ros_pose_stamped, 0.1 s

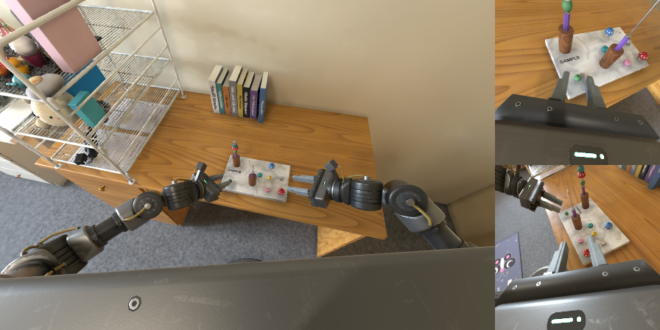R 408 -177 892, 46 71 -53, 84 -54 0, 36. L 485 66 804, 54 -60 -59, -74 -67 0, 31. Camera 120 -4 1469, 54 -3 -84, -6 -100 0
right_pose: {position: {x: 0.4084, y: -0.1766, z: 0.8925}, orientation: {x: -0.769, y: -0.418, z: -0.425, w: 0.232}}
right_gripper: {position: 0.0364}
left_pose: {position: {x: 0.4849, y: 0.0663, z: 0.8044}, orientation: {x: 0.814, y: -0.364, z: 0.415, w: 0.183}}
left_gripper: {position: 0.0309}

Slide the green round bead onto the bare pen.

right_pose: {position: {x: 0.4086, y: -0.1770, z: 0.8923}, orientation: {x: -0.769, y: -0.418, z: -0.425, w: 0.232}}
left_pose: {position: {x: 0.4939, y: 0.0521, z: 0.7852}, orientation: {x: 0.814, y: -0.364, z: 0.415, w: 0.183}}
